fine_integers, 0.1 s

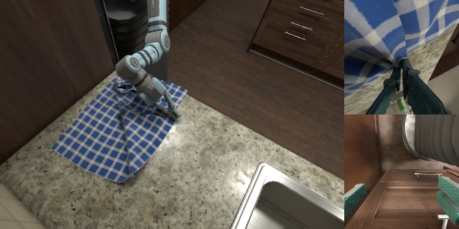R 222 -253 737, 0 0 -100, 0 100 0, 120. L 419 578 933, -12 72 -68, -88 24 41, 3. Camera 747 768 1527, -46 -28 -85, -57 82 3
22205,-25310,73655,1,31411,8,11996,41895,57785,93341,-14167,22056,10581,261

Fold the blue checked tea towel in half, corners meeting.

22254,-25262,73654,2,31417,-3,11999,41997,57708,94317,-13508,22708,9408,0
